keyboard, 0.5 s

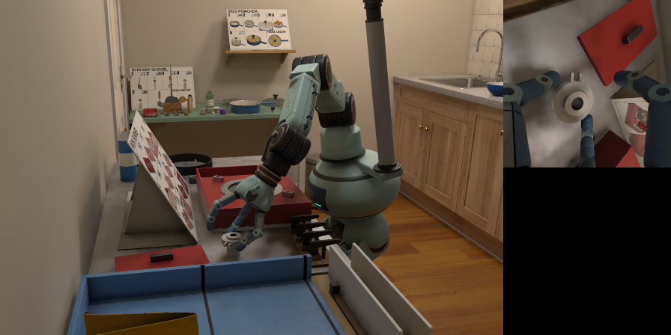R -54 479 1051, -57 80 -19, -66 -30 69, 75, tips 0 -46 146, 39 23 147, -40 23 146. Base. Camera 535, 0 29 96, 100 0 0

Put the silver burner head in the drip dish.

> x13 thumb 0 5 0 index -9 -6 1 middle 4 -3 0
